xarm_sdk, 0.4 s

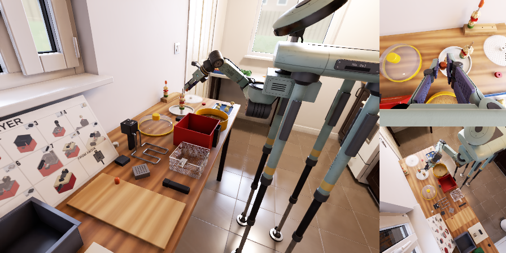R 653 -119 215, 66 -8 -74, -14 -99 -1, 17. Base. Camera 248 925 546, 29 -83 -48, -93 -37 7
arm.set_servo_cartesian([652.6, -118.7, 214.6, -179.0, -41.9, -8.5])
arm.set_gripper_position(120)
base.move(0.0, 0.0, 0.0)

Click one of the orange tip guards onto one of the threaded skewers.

arm.set_servo_cartesian([688.6, -201.7, 206.5, -179.5, -42.3, -8.6])
arm.set_gripper_position(3)
base.move(0.1, 0.0, 0.0)
